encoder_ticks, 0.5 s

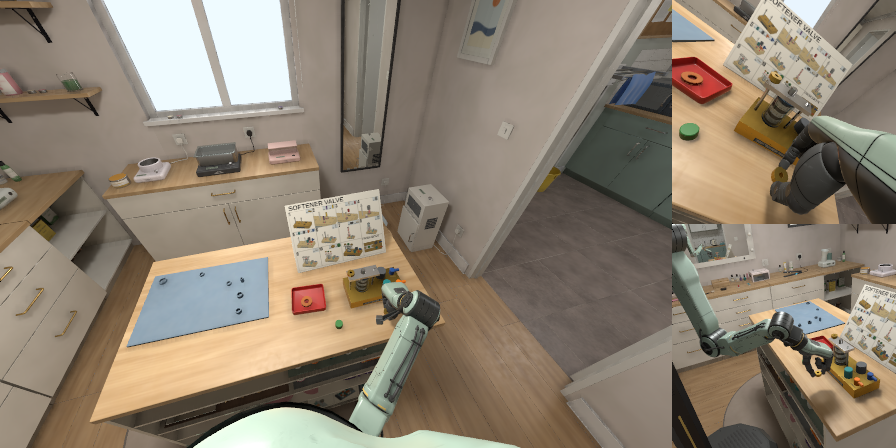R joints 68 7 109 22 -88 -37, 327 -419 78, -1 -1 -100, 90 -44 0, 9, tips 20 36 148, 21 76 150, 8 53 77, -14 50 68. Torso joints 718. Camera 67 -45 860, 63 -40 -67, -54 -84 -1
2824,2127,3291,2304,1051,1622,9,20,36,148,21,76,150,8,53,77,-14,50,68,718

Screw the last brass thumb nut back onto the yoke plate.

2812,2258,3223,2407,902,1478,0,20,50,144,23,63,146,8,54,76,-14,50,68,718
